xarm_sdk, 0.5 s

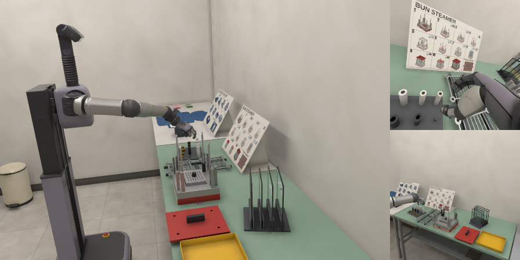R 652 -20 925, 27 32 -91, 76 -65 -1, 38, tips 12 14 104, 20 64 105, 5 65 106, -8 34 55. Base. Camera 409 -1777 1503, 15 94 -29, 98 -17 -6
arm.set_servo_cartesian([651.6, -20.1, 924.6, -179.7, -24.8, 49.5])
arm.set_gripper_position(399)
arm.move_thumb(12.2, 14.1, 104.2)
arm.move_index(20.3, 64.3, 105.2)
arm.move_middle(4.9, 64.9, 105.5)
arm.move_ring(-8.3, 34.2, 55.0)
base.move(0.0, 0.0, 0.0)

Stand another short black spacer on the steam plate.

arm.set_servo_cartesian([649.1, 37.9, 856.0, -180.0, -26.1, 52.6])
arm.set_gripper_position(400)
arm.move_thumb(12.3, 14.6, 104.2)
arm.move_index(20.3, 63.8, 105.2)
arm.move_ring(-8.3, 34.2, 55.1)
